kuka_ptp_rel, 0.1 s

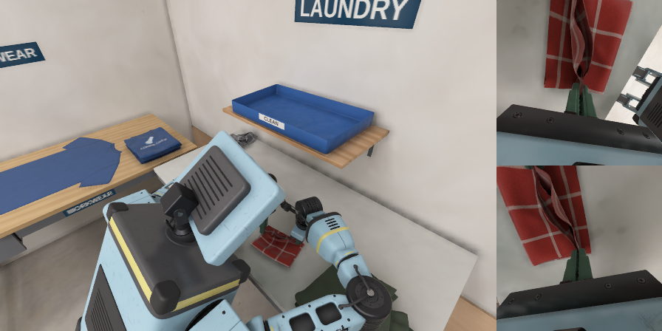R joints 124 30 -89 99 -87 84 -36, 525 -89 45, 2 13 -99, 97 25 5, 2. L joints 117 25 -81 97 104 -91 -5, 461 49 39, -28 -19 -94, -93 -20 32, 3. Torso joints 320. Base. Camera 22 -439 860, 50 63 -59, 76 -65 -6

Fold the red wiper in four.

R: PTP_REL {A1 0.04, A2 0.60, A3 0.08, A4 1.26, A5 -0.02, A6 0.03, A7 0.67}
R: GRIP(1.0)
L: PTP_REL {A1 -0.11, A2 0.00, A3 0.01, A4 0.94, A5 -0.12, A6 0.24, A7 0.89}
L: GRIP(0.0)
SET_base({forward 4.3, left 1.8, turn_left 0.08})
